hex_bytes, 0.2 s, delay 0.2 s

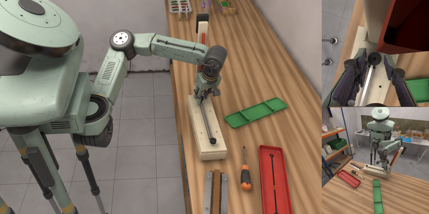R 168 794 922, -9 96 26, 94 0 34, 32. Base. Camera 889, -1 68 73, 100 1 0

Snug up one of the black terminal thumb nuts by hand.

7FF7FB80083E801736BC0800800800
